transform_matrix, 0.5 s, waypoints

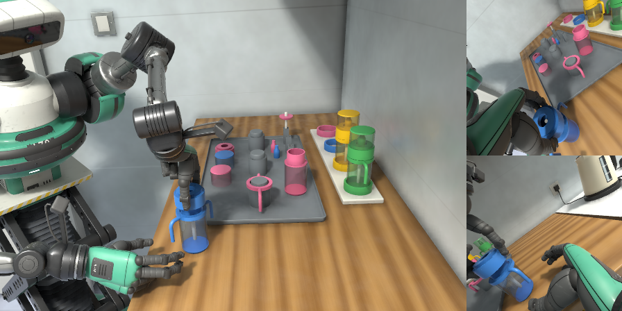R 549 23 47, -2 94 -34, 100 3 0, 74, tips 15 2 124, 24 91 125, 6 92 125, -10 40 66, -21 39 60. L 538 114 128, -1 -1 -100, 63 -77 0, 54, tips 15 -11 124, 24 -81 125, 6 -80 126, -10 -43 56, -22 -42 51. Base. Camera 1083 -321 516, -63 66 -41, 74 67 -5
right matrix: -0.012 1.000 -0.022 0.549 0.339 0.025 0.940 0.023 0.941 0.004 -0.339 0.047; gripper: 0.074; thumb: 0.015 0.002 0.124; index: 0.024 0.091 0.125; middle: 0.006 0.092 0.125; ring: -0.010 0.040 0.066; little: -0.021 0.039 0.060
left matrix: 0.774 0.633 -0.005 0.538 0.633 -0.774 -0.006 0.114 -0.008 0.002 -1.000 0.128; gripper: 0.054; thumb: 0.015 -0.011 0.124; index: 0.024 -0.081 0.125; middle: 0.006 -0.080 0.126; ring: -0.010 -0.043 0.056; little: -0.022 -0.042 0.051
base: 0.000 0.000 0.000

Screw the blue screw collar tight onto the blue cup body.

right matrix: -0.012 1.000 -0.023 0.548 0.339 0.025 0.940 0.033 0.941 0.003 -0.339 0.045; thumb: 0.015 0.003 0.124; middle: 0.006 0.091 0.125
left matrix: 0.774 0.634 -0.005 0.538 0.634 -0.774 -0.007 0.114 -0.009 0.002 -1.000 0.123; gripper: 0.040; thumb: 0.016 -0.043 0.118; index: 0.023 -0.065 0.123; middle: 0.006 -0.063 0.122; little: -0.021 -0.041 0.051
base: -0.001 -0.001 0.000
